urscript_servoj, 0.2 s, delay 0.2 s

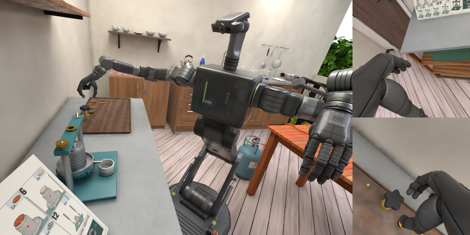R joints 134 109 -115 88 69 -67 14, 333 -698 157, 0 1 -100, 84 -54 0, 42, tips 15 19 124, 24 75 125, 7 75 126, -10 40 66, -21 39 60. L joints 97 93 -62 131 89 -85 38, 342 365 295, 0 0 -100, -100 1 0, 96, tips 15 12 123, 21 -106 124, 4 -106 125, -13 -107 122, -28 -104 102. Torso joints 273. Base. Camera 835 276 535, -76 -50 -42, -59 80 13
servoj([2.3375, 1.8984, -2.0096, 1.5390, 1.2024, -1.1732, 0.2426]) # right
rq_move(145) # right
set_thumb([0.015, 0.019, 0.124]) # right
set_index([0.024, 0.075, 0.125]) # right
set_middle([0.007, 0.075, 0.126]) # right
set_ring([-0.010, 0.040, 0.066]) # right
set_little([-0.021, 0.039, 0.060]) # right
servoj([1.6991, 1.6295, -1.0796, 2.2822, 1.5450, -1.4858, 0.6548]) # left
rq_move(0) # left
set_thumb([0.015, 0.012, 0.123]) # left
set_index([0.021, -0.106, 0.124]) # left
set_middle([0.004, -0.106, 0.125]) # left
set_ring([-0.013, -0.107, 0.122]) # left
set_little([-0.028, -0.104, 0.102]) # left
set_torso([0.273])
set_base([0.000, 0.000, 0.0000])

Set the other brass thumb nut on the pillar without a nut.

servoj([2.3620, 1.9575, -2.1648, 1.3461, 1.2758, -0.9670, 0.0467]) # right
set_thumb([0.015, 0.018, 0.124]) # right
set_middle([0.007, 0.075, 0.125]) # right
servoj([1.6976, 1.6288, -1.0810, 2.2818, 1.5430, -1.4846, 0.6551]) # left
set_base([0.000, 0.000, -0.0002])
